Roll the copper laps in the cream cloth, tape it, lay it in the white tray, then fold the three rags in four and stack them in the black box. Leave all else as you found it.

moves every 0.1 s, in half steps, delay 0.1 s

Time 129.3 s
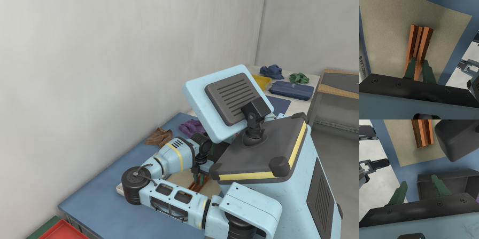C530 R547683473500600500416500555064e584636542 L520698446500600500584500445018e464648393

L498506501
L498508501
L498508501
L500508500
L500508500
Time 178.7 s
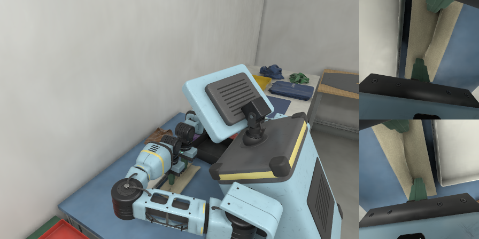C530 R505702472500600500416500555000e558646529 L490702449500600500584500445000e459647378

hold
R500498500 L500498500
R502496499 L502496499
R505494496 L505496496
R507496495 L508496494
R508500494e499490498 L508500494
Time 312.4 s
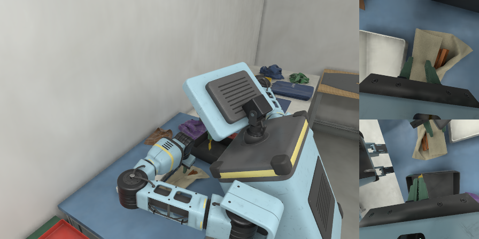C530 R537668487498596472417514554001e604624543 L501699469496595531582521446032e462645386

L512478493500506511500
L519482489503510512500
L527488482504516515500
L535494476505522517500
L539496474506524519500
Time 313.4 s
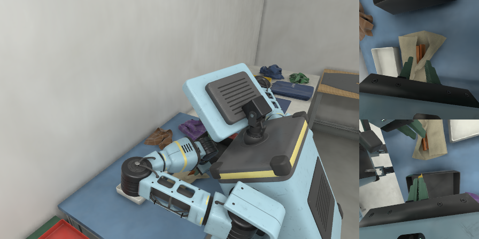C530 R537668487498596472417514554001e604624543 L516693460481588543552547428032e465635391

Re500500500 L527520486511524515500e504508509
Re500500500 L523522488513524514500e502510510
L519522494509518511500
L513522499506514508500
L505522502503508503500
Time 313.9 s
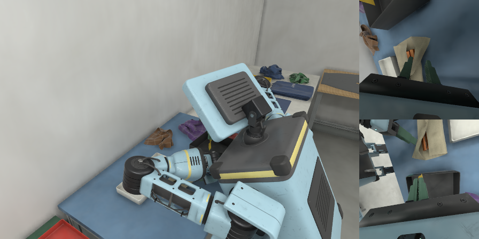C530 R537668487498596472417514554001e604624543 L523698457479580556529560425032e466637394

L500520504
L496516506
L498510505
L499504503
hold
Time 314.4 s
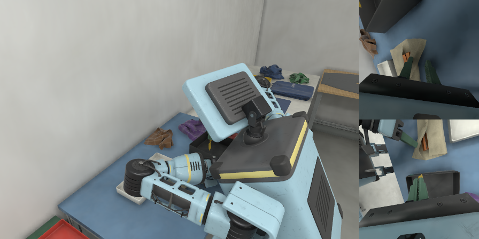C530 R537668487498596472417514554001e604624543 L524703458480579558526562425032e466641395

hold
L498500501500500500512
L494500502
L489498505
L483502501
L476502504
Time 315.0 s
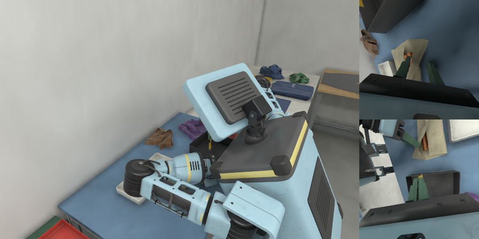C530 R537668488498596472417514554001e604624543 L523702459481579559526562426043e465641394

L478502510
L483500512
L488500514
L491500515
L492500517
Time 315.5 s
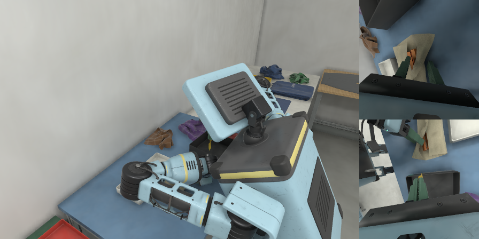C530 R537668487498596472417514554001e604624543 L518702461481579558526561425044e464640391

L496500515
L496500515
L498500510
L499500507
hold
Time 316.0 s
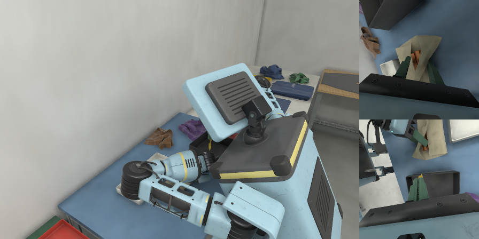C530 R537668487498596472417514554001e604624543 L517702464480579558525561425044e464640391

hold
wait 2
L498498501
L499496503
L500492504
L502488506
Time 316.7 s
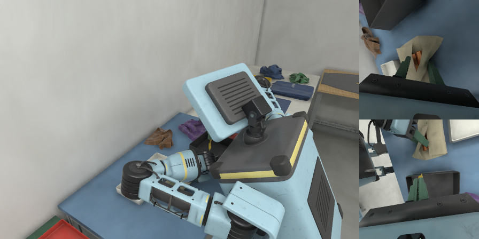C530 R537668487498596472417514554001e604624543 L516702465480579558525562425044e464640392

L502486506500498500500
L502486504500496500500
L500486504500494500500
L502486504500492500500
L502486504500492500500
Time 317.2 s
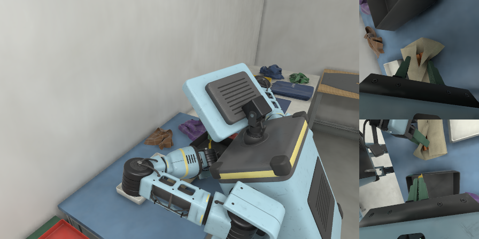C530 R537668487498596472417514554001e604624543 L517698466479579558528562426044e465638393

L502486504500492500500
L502490504
L501494502501496502500
hold
L500500500500500500500
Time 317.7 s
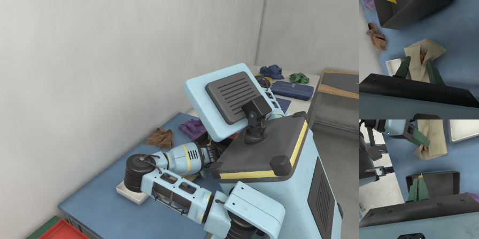C530 R537668487498596472417514554001e604624543 L517695467475579556532562428044e467636395

hold
hold
hold
hold
L499502498e500492500
L497502497
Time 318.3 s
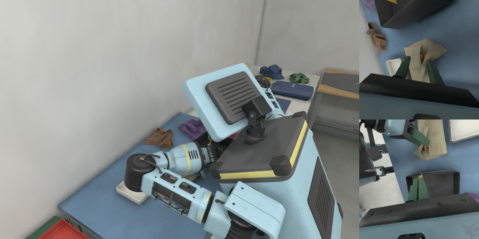C530 R537668487498596472417514554001e604624543 L517695467475579556532562428044e467636395

L495504498
L492508497
L491510499
L493510503
L495508504
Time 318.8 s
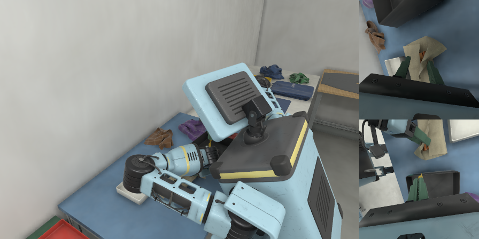C530 R537668487498596472417514554001e604624543 L515697467475579556532562428044e466636394

hold
L499502503
hold
hold
hold
L499500498500500500496
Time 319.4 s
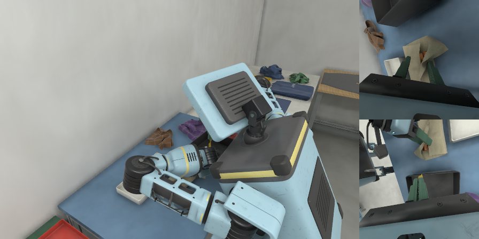C530 R537668487498596472417514554001e604624543 L515698467475579556532562428044e466637394

hold
L495498498500500500496
L492498497
L494500496500500500496
L494500496
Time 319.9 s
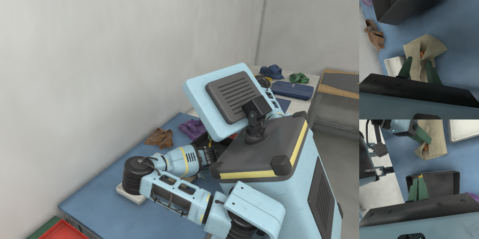C530 R537668487498596472417514554001e604624543 L514697467475579556532562428032e465637393

L497500497500500500496
L499502498
L501502497500500500496
L501502497
L499502498500500500496
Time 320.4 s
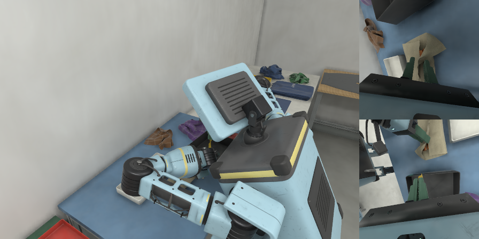C530 R537668487498596472417514554001e604624543 L513698466475579556532562428024e465637392

hold
L501502497500500500496
L501504497
L501504497500500500496
hold
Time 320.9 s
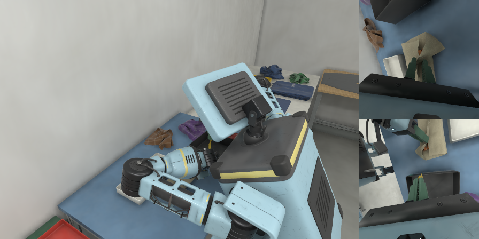C530 R537668487498596472417514554001e604624543 L513699465475579557532562428012e465637392

L502502499500500500497
L501502497
L501502497500500500497
L499502498
L499502498500500500497
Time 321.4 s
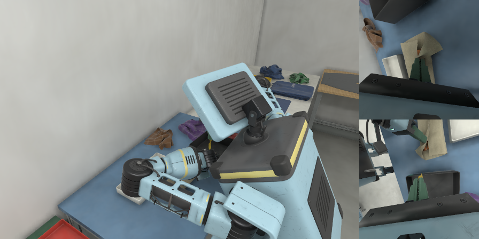C530 R537668487498596472417514554001e604624543 L514699465475579557532562428002e465638392

hold
L502502499
L502502499500500500506
hold
hold
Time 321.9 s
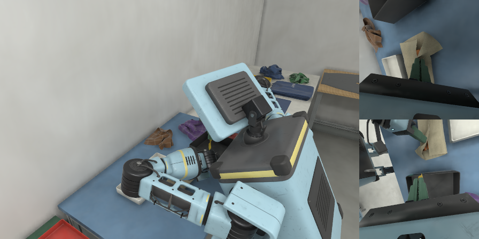C530 R537668487498596472417514554001e604624543 L514699465475579557532562428002e465638392

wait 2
L499496498497496497492
L500492496493492494500
L501488493490486491500
L503484492486482488500
L504480489483478486500
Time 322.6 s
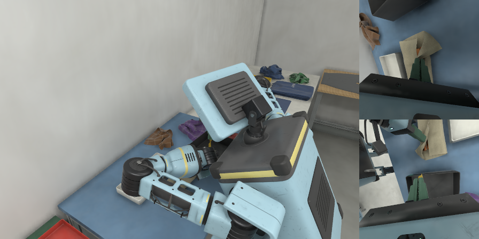C530 R537668487498596472417514554001e604624543 L514698464475582551539557428002e465637392

L504480489482476484500
L501484493484478483500
L500488496484478483500
L497492499483478481500
L496494502482478479500
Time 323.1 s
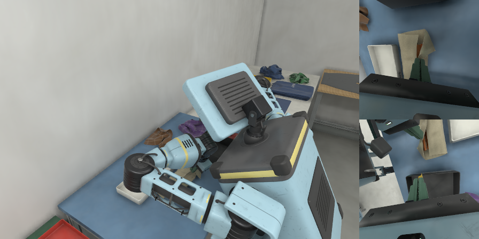C530 R537668487498596472417514554001e604624543 L514693461480592533561538431001e466635394

L494496502484480479500
L495498504485480480500
L493500505487480480500e501506502
L492502506486480478500
L490506507485480476500
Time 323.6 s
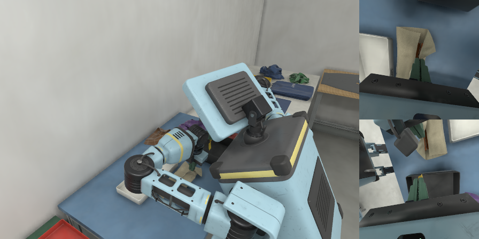C530 R537668487498596473417514554001e604624543 L513692462494599516579515440001e466637395

L490508507485482476500
L490506507486482478500
L490504507486482478500
L492506506488484477500
L492508508489486479500
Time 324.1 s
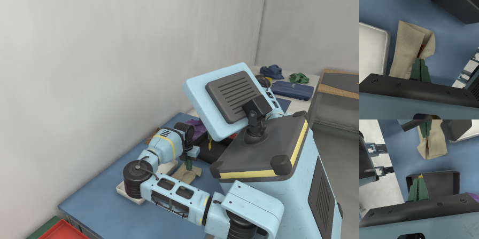C530 R537668487498596472417514554001e604624543 L510694464515599503589488455001e465643394

L491508508489490481500
L492508506491494480500
L493510505492496482500
L492508506492496482500
L492508506492496482500
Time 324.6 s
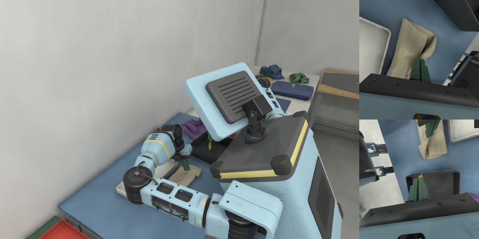C530 R537668487498596472417514554001e604624543 L508696466534594496588467465001e465649394

L492508506494496481500
L493508505495496483500
L493508505494496485500
L495506504494498487500
L496504502496498491500
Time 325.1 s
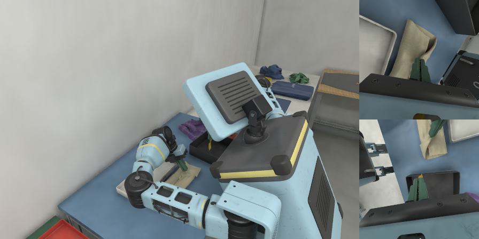C530 R537668487498596473417514554001e604624543 L506698467549587492582451471001e466655395

hold
hold
hold
hold
hold
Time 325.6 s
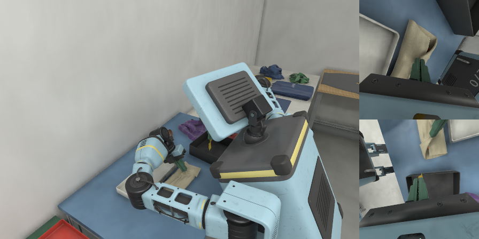C530 R537668487498596472417514554001e604624543 L505699467553585491580447472001e466657396

hold
hold
hold
L499500503499502498500
L500500504499504498500
L501500506499506498500
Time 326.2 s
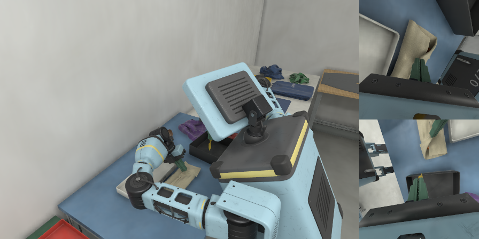C530 R537668487498596472417514554001e604624543 L505699467553584491580447472001e467657396

L501500508498508496500e508494518
L500500511498510494500
L500498511498510496500
L500498511498510496500
L500500511498508496500
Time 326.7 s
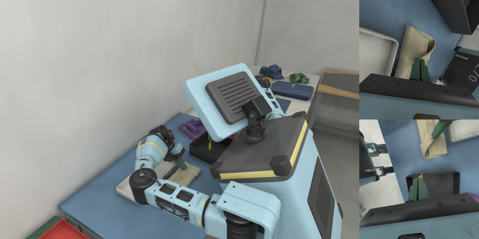C530 R537668487498596472417514554001e604624543 L506699470555582485575444466001e469656401

L501502508498506496500
L501500506499504498500
hold
hold
hold
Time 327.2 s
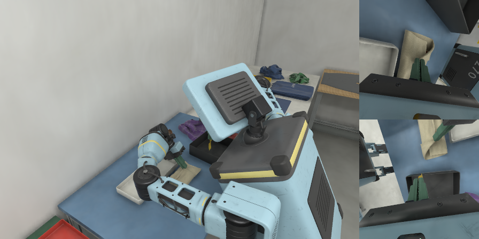C530 R537668487498596472417514554001e604624543 L506699472556581481572441463001e471657405

hold
R498500501 L498500501500502500510
L496498502500502500508
R497500503499500498500 L496494502
R497500503 L495492504
R495500504498500496500 L495490504
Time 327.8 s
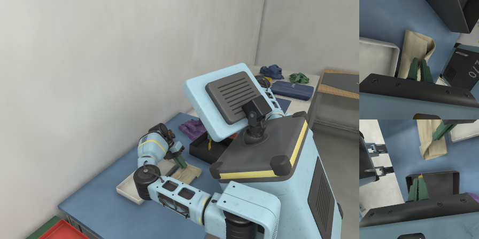C530 R537668488499596472417515554001e604624543 L505698472556581481572441463009e472656405

R495498504 L494490502501500502500
R494498502498500496500 L493486499503500503500
R496500502 L493482494505502507500
R497500503499500498500 L493484490508504509500
R495498504498500496500 L494486487510504513500
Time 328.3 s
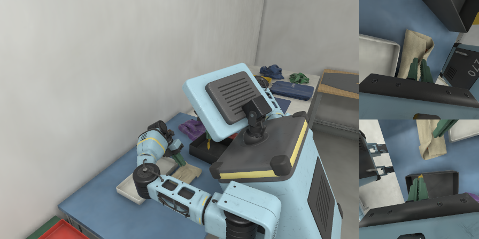C530 R535668489501596471418517554001e602624543 L504695472553583482573444461009e471654404

R494498502 L497490482513502516500
R494500502498500496500 L499496477517502519500
R491502504497500493500 L500500474518502521500e477480456
R485506504495498489500 L500500474518502521500e479476461
R473510503490498482500 L500500474518502521500
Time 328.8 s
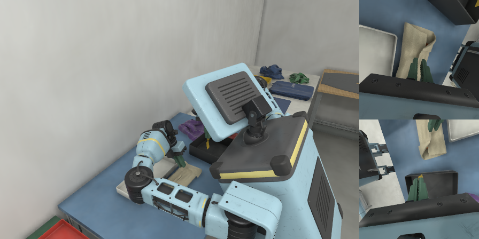C530 R534668490505595469418522554001e599624543 L503693466538592493580463453009e465649395

R467512503485498476500e441504490 L500500474516502521500
R462510503484498474500 L499496477518502523500
R462512503486500473500 L500498474518502523500
R462514503486500473500 L500500474518502521500
R460512504484498474500 L500498476518502521500
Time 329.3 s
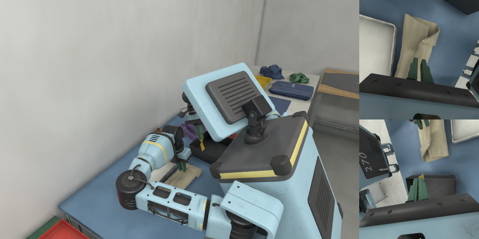C530 R525671490526587459425545549001e584626540 L503692459518598509584489447009e461644384

R460512504484498472500 L500496474518502523500
R462510503484498474500 L500496474516502521500
R462510503485498476500 L500496476516500521500
R465510504485498476500 L499496478515500520500
R476508504490500482500 L499498483513502514500
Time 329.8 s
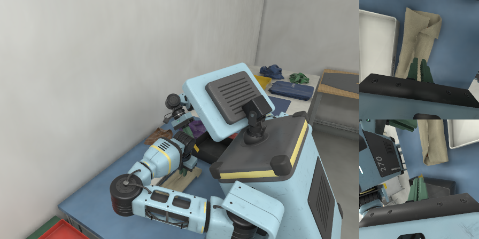C530 R514674491547571448439569539001e565633532 L503691453497597525583516447009e459641376

R484506503495500489500e472508481 L500500489508502509500
R492502501498500494500e482500488 L500498496
hold
L500500500
hold
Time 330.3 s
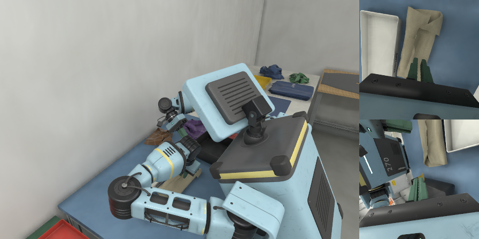C530 R510675492554563444446577535001e558636528 L503691450490594531581526447009e459640373

R499500498 L500502500500500500503
R496502491499500498500 L500502500500500500503
R492506482 L502502499500500500495
R485514470497502497500 L502502499503500501500
R479518457495502493500 L502502499
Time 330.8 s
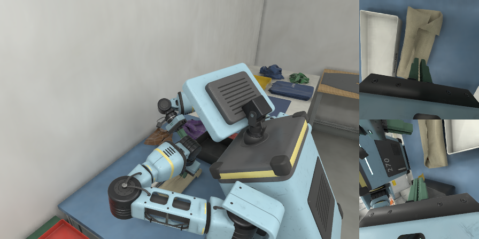C530 R509675490554563444447577535001e557637527 L503691450490594531581526447004e459640373

R477520447493502494500 L502502499502500499500
R475520443493502494500e468512472 L502502499504502498500
R474522446495502493500 L504502498504502500500
R474520446495502493500 L504502498
R479520452493502494500 L502502499503500501500
